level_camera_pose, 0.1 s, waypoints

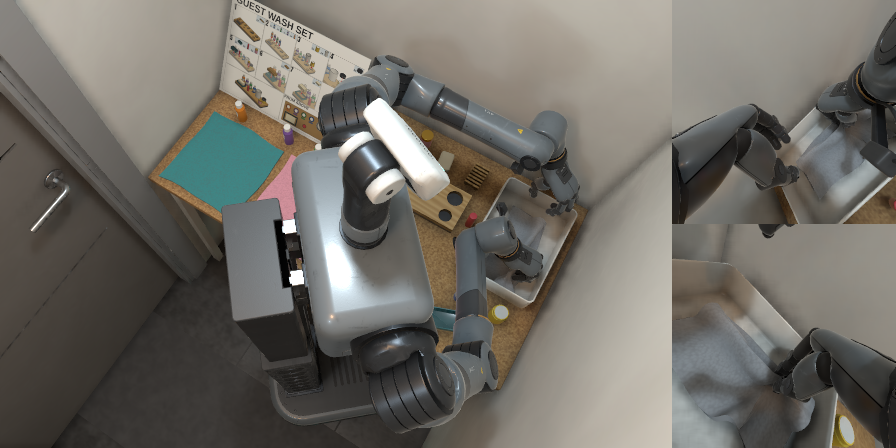R 465 1365 409, -1 100 0, 95 0 -32, 1, tips 17 35 125, 24 52 125, 6 53 125, -13 48 121. L 502 1228 533, -6 100 5, -74 -8 67, 36, tips 17 -20 124, 26 -73 125, 6 -73 125, -15 -74 120. Base. Camera 1408, 0 93 36, 100 0 0
R616841352499600500595500468001t500500500i500500500m500500500r500500500 L625807383494600505426492567036t500500500i500500500m500500500r500500500 B500500500

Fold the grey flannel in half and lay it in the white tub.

R616844352500600500595500467000t505538480i498477489m500488493 L625807383494600506426491567036m500499500
